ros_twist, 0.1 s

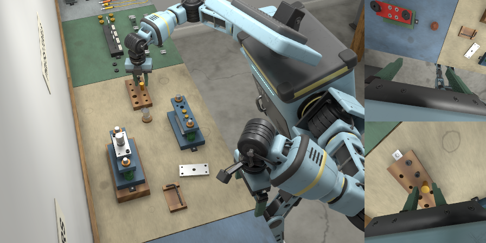R 491 -435 942, 0 0 -100, -94 35 0, 33. L 376 398 1204, 0 0 -100, 0 -100 0, 110. Base. Camera 679 897 2060, -18 -67 -72, -95 30 -4

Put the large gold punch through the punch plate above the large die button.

right_twist: {linear: {x: 0.000, y: 0.000, z: 0.000}, angular: {x: 0.00, y: 0.00, z: 0.00}}
right_gripper: {position: 0.000}
left_twist: {linear: {x: 0.000, y: 0.000, z: 0.000}, angular: {x: 0.00, y: 0.00, z: 0.00}}
left_gripper: {position: 0.110}
cmd_vel: {linear: {x: 0.000, y: 0.000}, angular: {z: 0.00}}
